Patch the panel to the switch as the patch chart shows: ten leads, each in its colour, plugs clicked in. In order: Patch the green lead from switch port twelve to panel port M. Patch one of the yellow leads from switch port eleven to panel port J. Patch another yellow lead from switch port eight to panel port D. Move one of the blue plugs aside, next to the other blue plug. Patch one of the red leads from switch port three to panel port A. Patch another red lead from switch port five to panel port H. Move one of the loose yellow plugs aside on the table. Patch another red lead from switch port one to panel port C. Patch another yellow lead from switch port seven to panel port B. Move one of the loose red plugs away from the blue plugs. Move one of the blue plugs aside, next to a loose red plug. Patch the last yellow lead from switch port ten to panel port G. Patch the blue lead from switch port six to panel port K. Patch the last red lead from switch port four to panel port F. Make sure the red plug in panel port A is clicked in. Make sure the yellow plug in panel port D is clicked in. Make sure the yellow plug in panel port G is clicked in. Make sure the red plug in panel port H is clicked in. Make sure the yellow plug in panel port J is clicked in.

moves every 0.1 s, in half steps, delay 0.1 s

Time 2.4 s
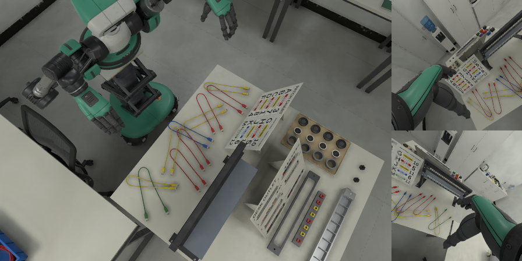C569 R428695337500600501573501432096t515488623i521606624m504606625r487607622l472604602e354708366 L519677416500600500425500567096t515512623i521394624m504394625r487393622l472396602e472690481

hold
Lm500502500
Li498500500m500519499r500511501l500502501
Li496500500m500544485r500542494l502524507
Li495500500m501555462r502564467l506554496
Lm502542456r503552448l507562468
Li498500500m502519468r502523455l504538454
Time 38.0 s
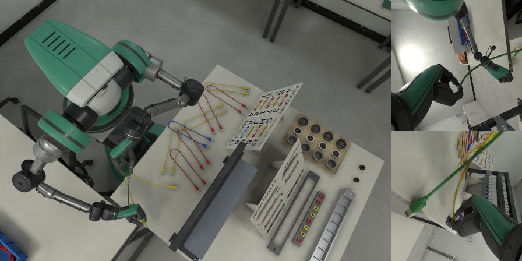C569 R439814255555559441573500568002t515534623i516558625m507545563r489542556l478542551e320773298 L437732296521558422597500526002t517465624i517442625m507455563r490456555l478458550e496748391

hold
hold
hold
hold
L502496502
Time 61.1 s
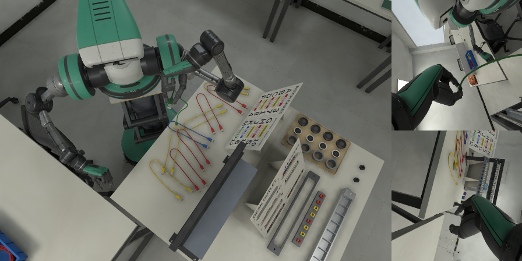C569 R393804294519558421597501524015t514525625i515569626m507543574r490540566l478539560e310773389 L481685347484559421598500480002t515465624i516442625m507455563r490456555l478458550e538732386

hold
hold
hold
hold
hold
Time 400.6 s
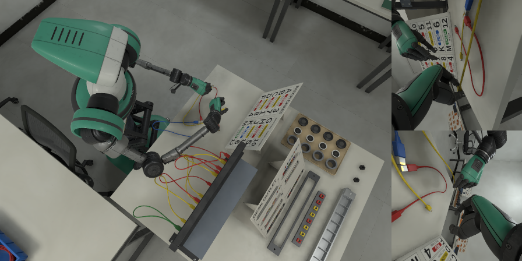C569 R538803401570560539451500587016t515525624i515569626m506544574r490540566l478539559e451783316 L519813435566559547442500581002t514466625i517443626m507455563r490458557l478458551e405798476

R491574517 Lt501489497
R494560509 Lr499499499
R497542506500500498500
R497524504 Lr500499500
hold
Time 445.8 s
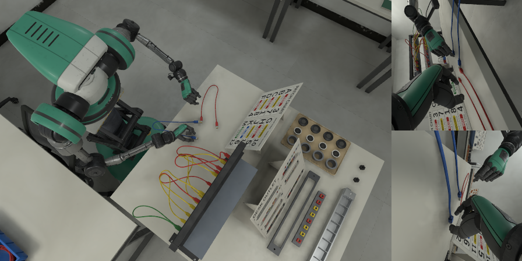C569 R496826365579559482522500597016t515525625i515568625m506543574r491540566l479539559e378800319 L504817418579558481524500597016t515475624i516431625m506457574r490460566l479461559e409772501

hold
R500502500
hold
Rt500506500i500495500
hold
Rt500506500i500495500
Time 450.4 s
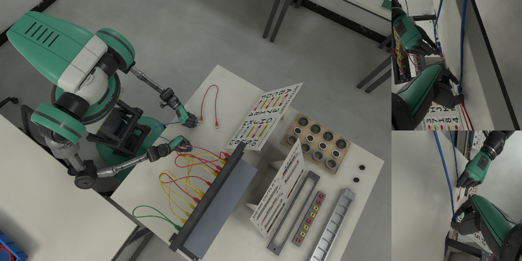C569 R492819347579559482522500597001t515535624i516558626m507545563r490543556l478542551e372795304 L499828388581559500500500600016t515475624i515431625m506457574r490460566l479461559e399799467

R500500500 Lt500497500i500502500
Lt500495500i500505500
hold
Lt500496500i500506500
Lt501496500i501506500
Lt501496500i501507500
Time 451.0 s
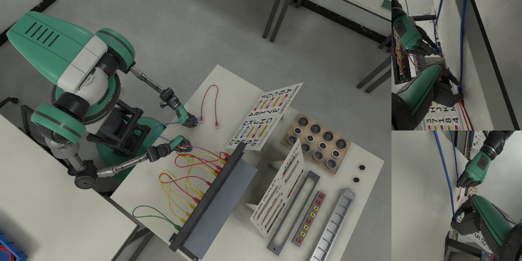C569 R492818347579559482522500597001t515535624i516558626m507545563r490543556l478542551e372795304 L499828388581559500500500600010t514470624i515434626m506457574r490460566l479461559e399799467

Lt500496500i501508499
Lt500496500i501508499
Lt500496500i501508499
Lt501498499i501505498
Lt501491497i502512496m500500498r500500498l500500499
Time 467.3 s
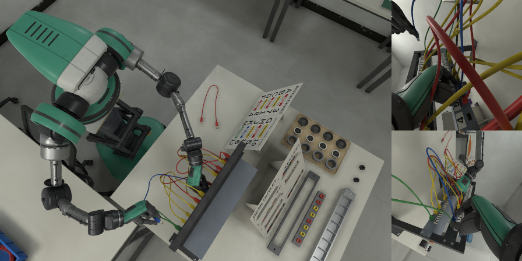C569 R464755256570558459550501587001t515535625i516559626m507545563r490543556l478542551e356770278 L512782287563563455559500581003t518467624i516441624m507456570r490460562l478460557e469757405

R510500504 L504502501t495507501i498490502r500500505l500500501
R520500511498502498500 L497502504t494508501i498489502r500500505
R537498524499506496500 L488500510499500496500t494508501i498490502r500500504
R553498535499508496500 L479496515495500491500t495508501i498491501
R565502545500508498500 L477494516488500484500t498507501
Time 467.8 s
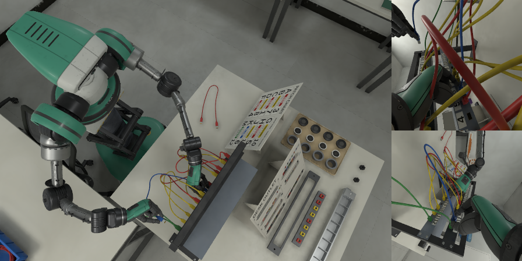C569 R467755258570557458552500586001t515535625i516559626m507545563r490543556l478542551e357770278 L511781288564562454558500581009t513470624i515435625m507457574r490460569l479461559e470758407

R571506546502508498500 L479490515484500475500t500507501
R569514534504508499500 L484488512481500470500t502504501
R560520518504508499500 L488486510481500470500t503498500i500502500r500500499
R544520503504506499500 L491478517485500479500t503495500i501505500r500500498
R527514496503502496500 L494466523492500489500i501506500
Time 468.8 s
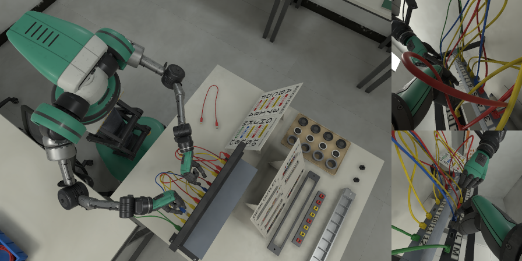C569 R488760265568557454559496581001t515535625i516558626m507545563r490543556l478542551e372772280 L507765296572548449558499582014t515474625i515433626m507457574r490460566l479461559e474760419

L492432535515502521500
L497452554508506511500
R500498502 L505472570502508502500
L512492575497508495500
L513502567495508493500
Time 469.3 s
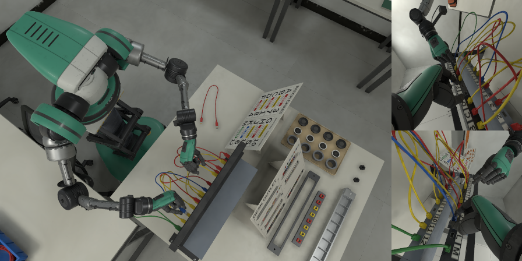C569 R488760265568557454558496581001t515535625i516558626m507545563r490543556l478542551e372772280 L506751307562563453561500580015t515475625i515432626m507457574r490460566l479461559e478751423

L511506544495504493500
L508504526
hold
hold
hold
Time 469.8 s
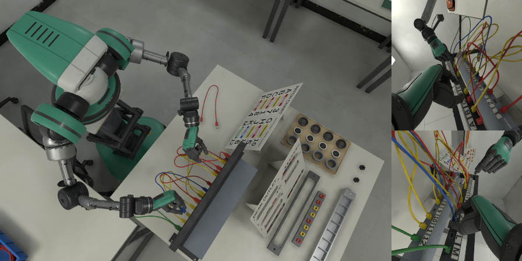C569 R488760265568557454558496581001t515535625i516558626m507545563r490543556l478542551e372772280 L508751317563559449563500578015t515475625i515432626m507457574r490460566l479461559e479754433

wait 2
R502498498
R505498497498502502500
R511496494495504503500
R513496492495504503500
R513496492
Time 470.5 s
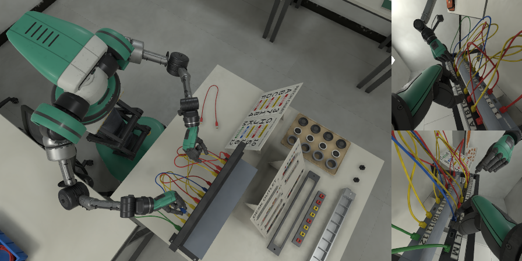C569 R489760265566557452560498580001t515535625i516558626m507545563r490543556l478542551e373771279 L508751317563559449563499578015t515475625i515432626m507457574r490460566l479461559e479754433

R511498494498500502500
R507498495
R505500495
L500500500
hold
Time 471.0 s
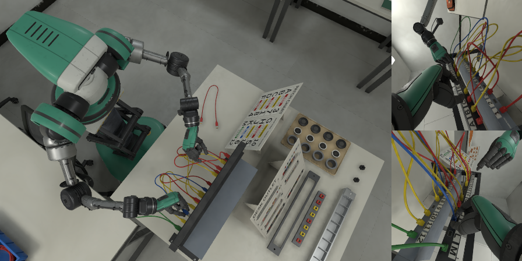C569 R491759263565557451560500580001t516535625i516559625m507545563r490543556l478542551e376770279 L508751317563559449563500578015t515475625i515432626m507457574r490460566l479461559e479754433

R503500496
hold
hold
hold
hold
R506502491t503529487i505472487m500500501
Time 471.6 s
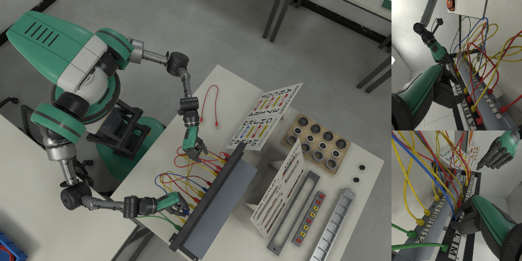C569 R491759263565557451560500580001t516535625i516558625m507545563r490543556l478542551e376770279 L508751317563559449563500578015t515475625i515432626m507457574r490460566l479461559e479754433

R511502486t505535482i507466482
R513504482t505536481i507466481
R513504482t505535482i507465481
R516504478m500500499
R520506475
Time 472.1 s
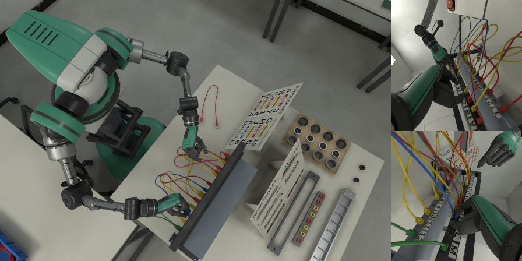C569 R492759262566558451559500580000t517537624i516559626m507545563r490543556l478542551e377770279 L507751317563558449563500578015t515475625i515432626m507457574r490460566l479461559e479754433

R523506471 L505504497500500500500
R521506473
hold
R519508473
hold
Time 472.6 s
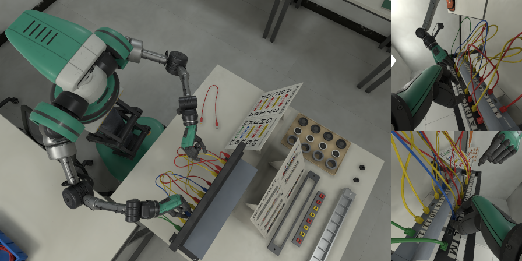C569 R493759261566558452559500581000t518537624i516559626m507545562r490543556l478542551e379769280 L507750318563558449563500578015t515475625i515432626m507457574r490460566l479461559e479755433

L508506491
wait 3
R513504482
R508502491t501527488i505472487
R505502497t500509497i501490497
R500500500t500499500i500501500
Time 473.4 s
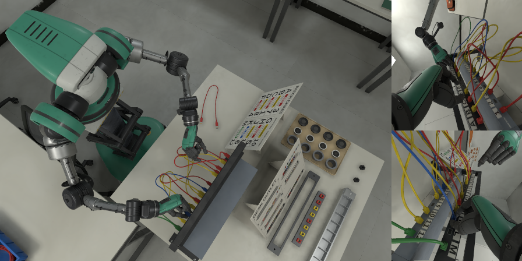C569 R493759261566558452559501581000t518537624i516559626m507545562r490543556l478542551e379769279 L507751317563558449563500578015t515475625i515432626m507457574r490460566l479461559e479755433

Rt500499500
Rt500499500i500502500
Rt500499500i500502500
R502500500t500494500i500506500m500500502r500499501l500499501 L502500502
R497494504t498494500i499506500r500499502l500498504 L504498511
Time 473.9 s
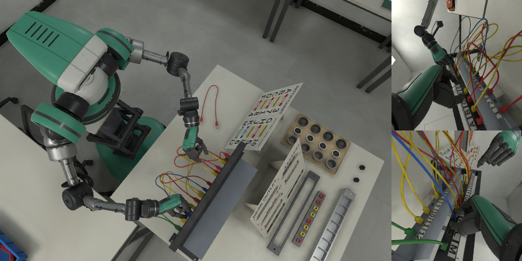C569 R493759261565557451560501580004t518534624i516561626m507545562r490543556l478542551e378769279 L508751317563558449563500578015t515475625i515432626m507457574r490460566l479461559e479755433

R488488510t498498500i498505500m500499507r500498506l500499503 L508496524502502500500
R478478523t498495500i498510500m500500505l501498503 L513494547502506502500
R470470536i499505500m500497505l501499504 L517494568503508505500
R471474552498500498500i500502500m500498504r500500502l501499504 L524502587503508505500e498500571
R479488567498500498500i501498500m499499504r500500502 L527510596502510502500
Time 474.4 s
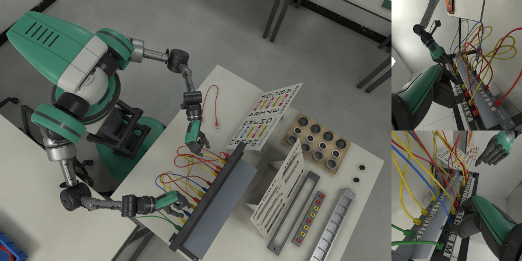C569 R489755265565557451560500580015t516527625i514570626m507544569r490541562l479539556e375769278 L510750325561560448565499576015t515475625i515432626m507457574r490460566l479461559e479755440

R488502587499502496500r500500502l500500502e489524514 L530530598502510500500
R490510600497502495500r500500502e495528519 L529544594502510500500
R488518610m500501502r500500502e496532524 L525546579500508500500
R486522607498500498500 L520540562500506500500
R486524595498498498500 L512526536500504500500
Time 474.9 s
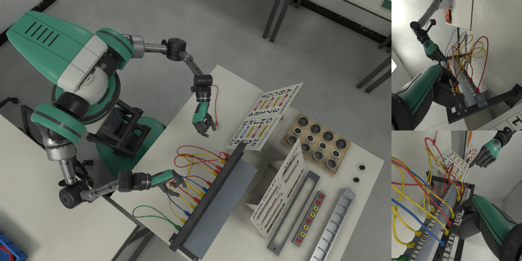C569 R486756287567554449561500579016t515525625i515569626m506543573r490541565l479539559e373774282 L517757347556560444571499570015t515475625i515432626m507457574r490460566l479461559e476758459

R487524579498498498500 L507516519
R489518555
R492510535
R497504516
R499502508
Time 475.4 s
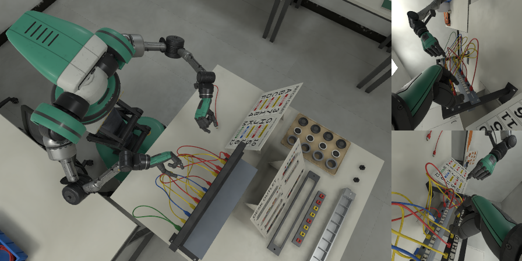C569 R483760304568552448560500580016t515525625i515569626m506543574r490541565l479539559e372779286 L519761352555560442572500569015t515475625i515432626m507457574r490460566l479461559e474759463

hold
hold
hold
B500502499
B499507496
B498514493
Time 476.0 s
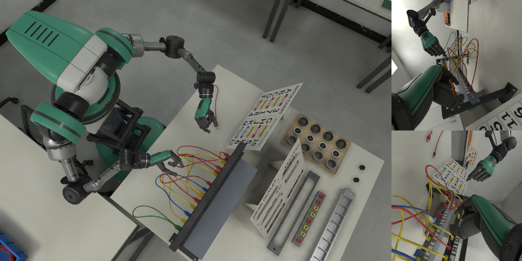C569 R483761305568553449560500580016t515525625i515569626m506543574r490541565l479539559e372779286 L519761352555560443572499569015t515475625i515432626m507457574r490460566l479461559e474759463

B497522489
B497530485
B496537481
B495544478
B495549476
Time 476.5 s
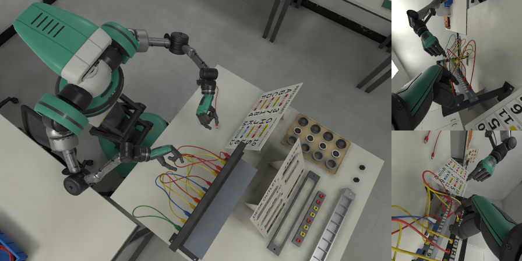C569 R483761312566553446563500577016t515525625i515569626m506543574r490541565l479539559e372779298 L521761357553561440575499566015t515475625i515432626m507457574r490460566l479461559e480759470

B495555473
B494558471
B494562469
B494563468
B494565468
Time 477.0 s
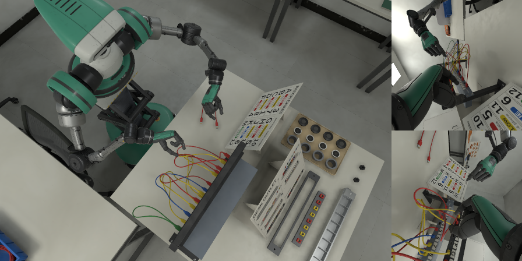C569 R484761328560553440570500571016t515525625i515569626m506543574r490541565l479539559e372779324 L526761370547561436581499559015t515475625i515432626m507457574r490460566l479461559e497759485

B493564468
B494563469
B494561469
B494558471
B494554473
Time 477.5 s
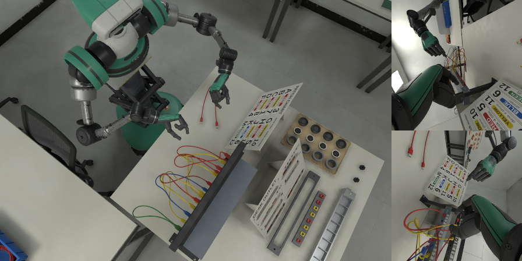C569 R487760346553552434578500563016t515525625i515569626m506543574r490541565l479539559e376779354 L534761383540560431587500549015t515475625i515432626m507457574r490460566l479461559e517759501

B495548476
B496542479
B496535483
B497529486
B498521490
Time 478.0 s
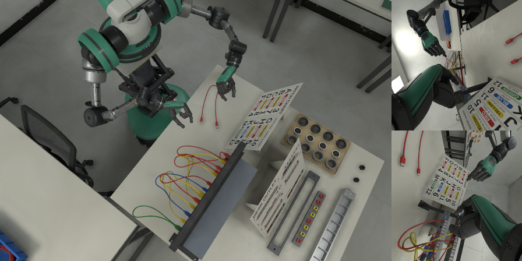C569 R491760359548553430583500556016t515525625i515569626m506543574r490541565l479539559e381779376 L541761392534560428591500542015t515475625i515432626m507457574r490460566l479461559e533759511

B499513494
hold
hold
hold
hold
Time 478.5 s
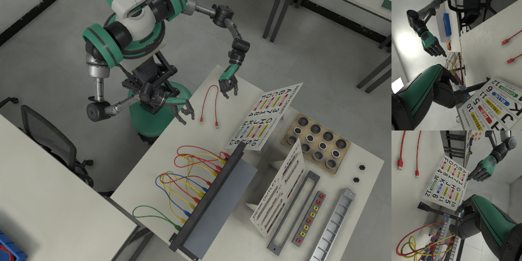C569 R493761362546553429584500555016t515525625i515569626m506543574r490541565l479539559e382779382 L543761394532560427592500540015t515475625i515432626m507457574r490460566l479461559e538759513

hold
hold
hold
hold
R502512502 L504508503
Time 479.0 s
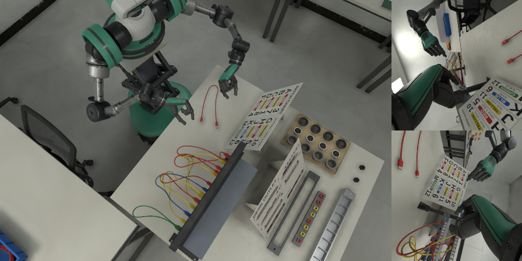C569 R493761362546553429584500555016t515525625i515569626m506543574r490541565l479539559e382779382 L543761394532560427591500540015t515475625i515432626m507457574r490460566l479461559e538759513

R507526509 L511518510498502500500
R513554518500498500500 L523536520496502497500
R520574526 L534552528496504497500
R523598534500498500500 L539570533494504497500
R525606543 L540580539494504497500
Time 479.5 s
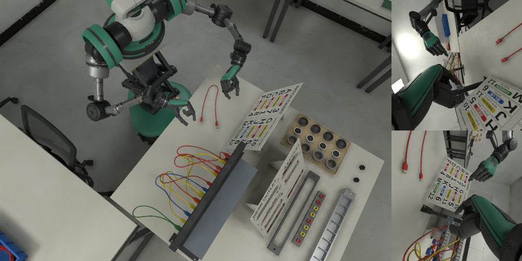C569 R495770365547553429583500555016t515525625i515569626m506543574r490541565l479539559e381783385 L546768397532559426592499539015t515475625i515432626m507457574r490460566l479461559e536762517

R526610553500502500500e496548562 L536588542494502497500
R526604561500504500500e505550570 L531590548
R525600567502506500500e511550579 L526596551498498500500
R527596571502508500500 L521598554
R529590580504512503500 L515600557500496500500
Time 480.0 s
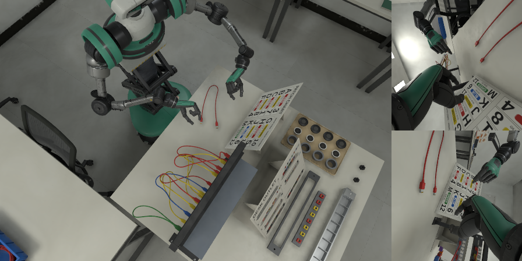C569 R501796378546553428584500554016t515525625i515569626m506543574r490541565l479539559e381794400 L555789408532555423593499538015t515475625i515432626m507457574r490460566l479461559e531768528

R531582584506514503500 L509600558504496501500
R531570582506516503500 L505594558506496501500e479510539
R528558574506514503500e533520572 L502580551506496503500e482504534
R521540554506510503500e525508531 L499560540
R513524533504506503500e516500499 L500536524
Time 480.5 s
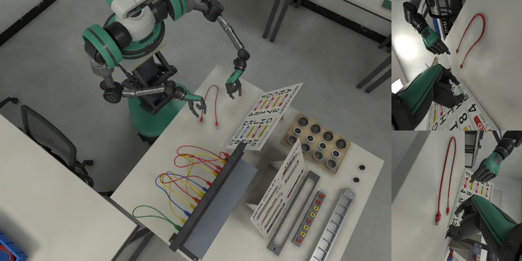C569 R509816398536557426590500544016t515525625i515569626m506543574r490541565l479539559e389803423 L557813423534558425591499541015t515475625i515432626m507457574r490460566l479461559e525772538

R504512513e508498491 L498518510502500500500
R501502504502502500500e503498494
hold
hold
hold
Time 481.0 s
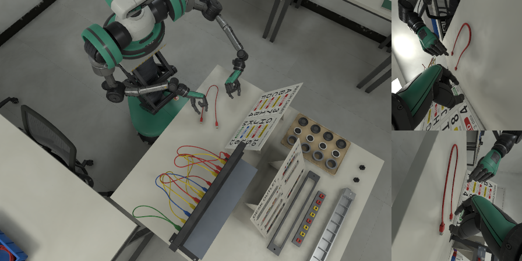C569 R510819402533559426591500540016t515525625i515569626m506543574r490541565l479539559e391803423 L557818426534559426591499541015t515475625i515432626m507457574r490460566l479461559e524773540

L500498500e494510499
Le481528493
Le468544487
Le461550479
Le460550475
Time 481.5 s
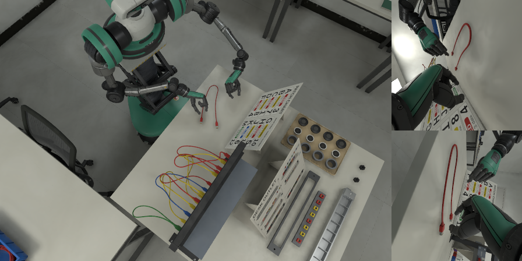C569 R510819402533559426591500541016t515525625i515569626m506543574r490541565l479539559e391803422 L557818426533559426591500541015t515475625i515432626m507457574r490460566l479461559e521777539

L502500500e458550471
L502500502e459546469
Le471530477
hold
hold
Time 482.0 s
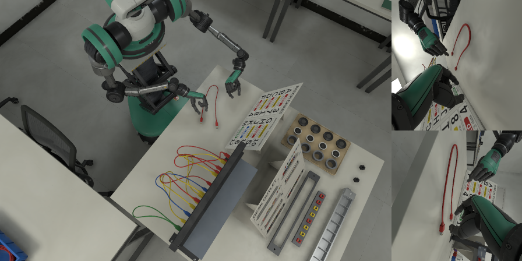C569 R510819402533559426591500541016t515525625i515569626m506543574r490541565l479539559e391803423 L557818426533559426591500541015t515475625i515432626m507457574r490460566l479461559e511788532

R495502495498502500500 L497500491
R490502488498504500500 L493500479500504500500
R482504477498510500500 L486500459500510500500
R475504466498514500500 L483500442500514500500
R472504461498518500500 L479500434500518500500
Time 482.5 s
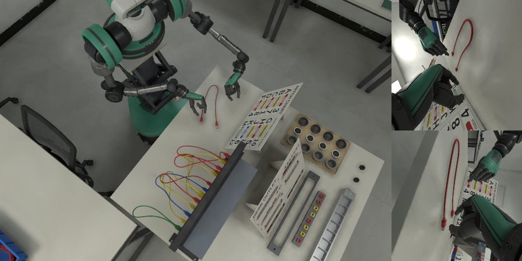C569 R508820399529558424593500536016t515525625i515569626m506543574r490541565l479539559e389803423 L555818421530559425593500537015t515475625i515432626m507457574r490460566l479461559e512789529

R472502461498518500500 L479500434500518500500
R478500472498514500500 L482498448500514500500
R485500481 L489498468500508500500
R491500492500504500500 L494498487
hold
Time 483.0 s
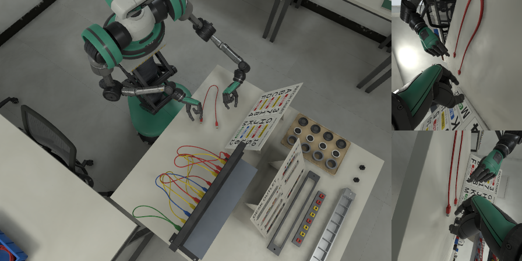C569 R502820391521557421596500526016t515525625i515569626m506543574r490541565l479539559e386803425 L551818408521559422597500526015t515475625i515432626m507457574r490460566l479461559e515788516

R500500500
hold
hold
L500500500
B500501500
B500507496
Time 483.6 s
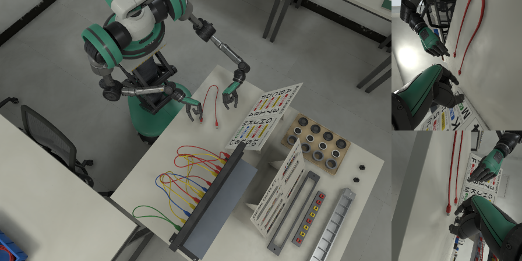C569 R502820391521557421597500525016t515525625i515569626m506543574r490541565l479539559e386803425 L551818408521559422597500526015t515475625i515432626m507457574r490460566l479461559e515788515

B501518490
B502531482
B503543477
B503551472
B503556469
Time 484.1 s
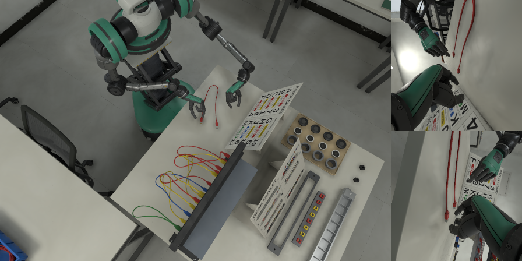C569 R507820396517558420598500521016t515525625i515569626m506543574r490541565l479539559e392803434 L557818410517559421598499521015t515475625i515432626m507457574r490460566l479461559e525788518

B503557468
B504555470
B503548473
B502539478
B501526485
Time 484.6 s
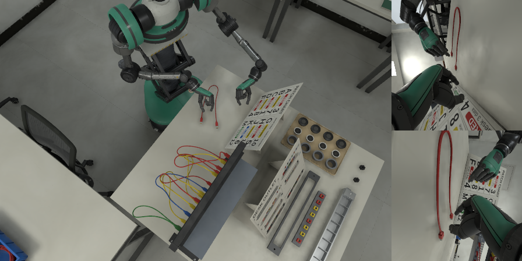C569 R518820405508557418599500510016t515525625i515569626m506543574r490541565l479539559e407803454 L569818414509559419599500511015t515475625i515432626m507457574r490460566l479461559e548788525

B501513493
hold
hold
hold
hold
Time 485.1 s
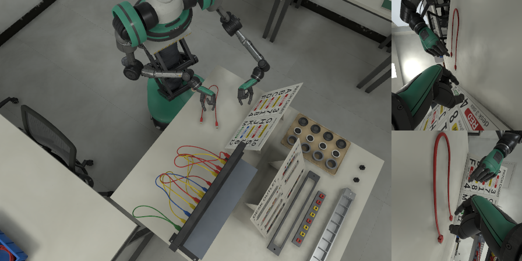C569 R520820406507557418600500508016t515525625i515569626m506543574r490541565l479539559e412803459 L571818414508559419600500509015t515475625i515432626m507457574r490460566l479461559e555788526

R496498497500502500500 L497500493500502500500
R487498490500506500500 L491498480500504500500
R475496478500510500500 L481496458500510500500
R468492470502514500500 L475496445500514500500
R463490464502516500500 L470496436500516500500
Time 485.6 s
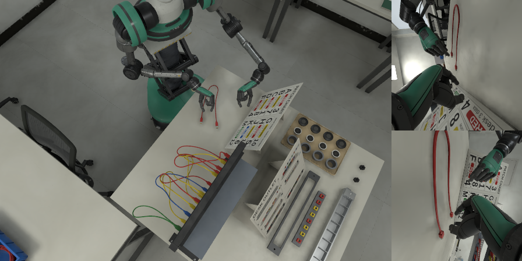C569 R517820404503557418600500504016t515525625i515569626m506543574r490541565l479539559e411803460 L568818409504559419600500505015t515475625i515432626m507457574r490460566l479461559e555788522

R463492466502514500500 L470496438502514500500
R470494473502510500500 L476494451500512500500
R479494482500508500500 L483494469500508500500
R489496492 L492498487
hold
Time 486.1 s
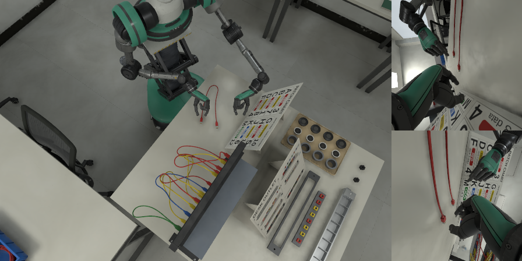C569 R509818397495559419600500494016t515525625i515569626m506543574r490541565l479539559e409803460 L562817397495559419600500494015t515475625i515432626m507457574r490460566l479461559e554783507

R500500500
hold
hold
hold
R501506496
R501512492
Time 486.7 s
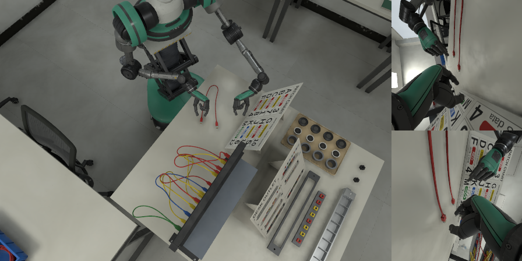C569 R509818397495558419600500494016t515525625i515569626m506543574r490541565l479539559e408803460 L562817397495559419600500494015t515475625i515432626m507457574r490460566l479461559e554783506

R502522488502502500500
R502528486
R502532488
R499528494
R500520500
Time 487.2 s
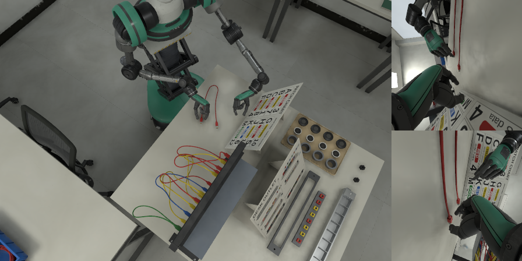C569 R510825394494559420600500493016t515525625i515569626m506543574r490541565l479539559e409803459 L562817397495559419600500494015t515475625i515432626m507457574r490460566l479461559e554783506

R500512500
hold
R500502500
hold
Rt500505500i500494500
hold
Rt500505500i500494500
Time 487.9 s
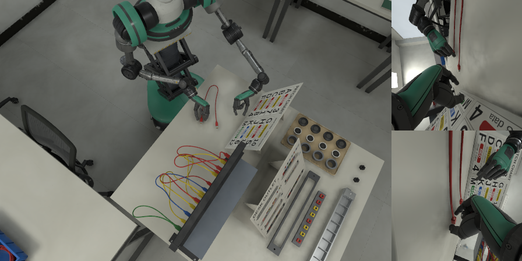C569 R510827394494559420600500493015t515526625i516568626m506543574r490541565l479539559e409803460 L562817397495559419600500494015t515475625i515432626m507457574r490460566l479461559e554783506

Rt500505500i500494500
Rt500505500i500494500
Rt500505500i500494500
Rt500505500i501493500
Rt500505499i501494498
